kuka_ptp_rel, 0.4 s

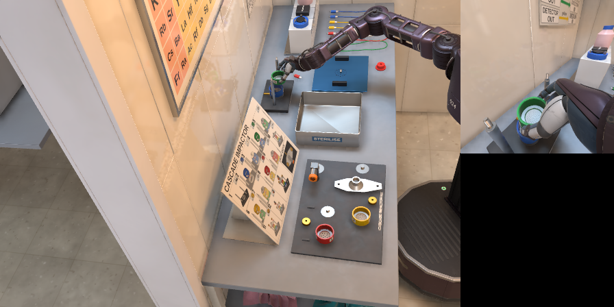R joints 79 78 -95 86 32 -61 146, 521 -571 863, 66 -11 -74, -16 -99 0, 35, tips 13 7 104, 13 71 105, 6 38 53, -9 36 47, -18 35 43. Torso joints 571. Base. Camera 1004 934 2142, -10 -68 -73, -94 30 -15

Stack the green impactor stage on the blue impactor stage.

PTP_REL {A1 -3.06, A2 -3.82, A3 -0.42, A4 -6.10, A5 -0.66, A6 3.61, A7 1.79}
GRIP(20.0)
